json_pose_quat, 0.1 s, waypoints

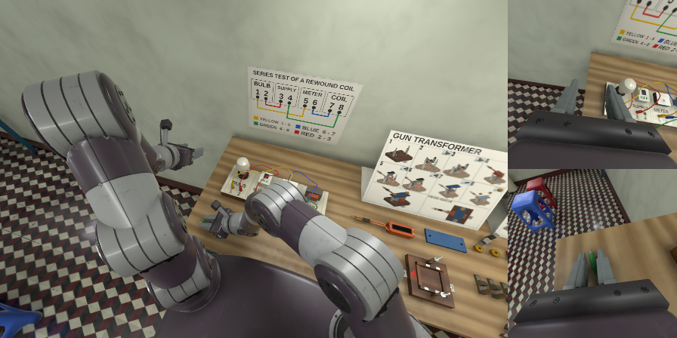R 269 297 22, 3 81 -59, 100 -4 0, 20. L 418 375 246, 78 -1 -62, -1 -100 0, 50. Base. Camera 12 25 787, 58 18 -80, 31 -95 0
{"right": {"position": [0.269, 0.297, 0.022], "rotation": [0.315, -0.643, -0.617, -0.327], "gripper": 0.020}, "left": {"position": [0.418, 0.375, 0.246], "rotation": [0.003, 0.900, -0.004, 0.436], "gripper": 0.050}, "base": [0.000, 0.000, 0.000]}

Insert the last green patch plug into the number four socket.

{"right": {"position": [0.269, 0.297, 0.015], "rotation": [0.311, -0.640, -0.621, -0.329]}, "left": {"rotation": [0.001, 0.900, -0.010, 0.435]}, "base": [0.000, 0.000, 0.001]}
